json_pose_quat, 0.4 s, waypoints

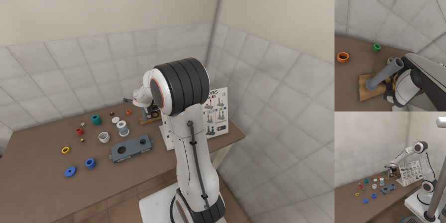R 649 -37 53, -1 0 -100, 76 -65 0, 5, tips 25 47 154, 25 86 157, 9 62 105, -14 57 94, -30 56 85. Base. Camera 16 125 737, 64 -28 -71, -40 -92 0
{"arm": {"position": [0.649, -0.037, 0.053], "rotation": [0.001, 0.908, 0.420, -0.003], "gripper": 0.005, "thumb": [0.025, 0.047, 0.154], "index": [0.025, 0.086, 0.157], "middle": [0.009, 0.062, 0.105], "ring": [-0.014, 0.057, 0.094], "little": [-0.030, 0.056, 0.085]}, "base": [0.000, 0.000, 0.000]}

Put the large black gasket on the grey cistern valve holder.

{"arm": {"position": [0.649, -0.038, 0.013], "rotation": [-0.001, 0.909, 0.417, 0.004], "gripper": 0.004, "thumb": [0.025, 0.048, 0.154]}}
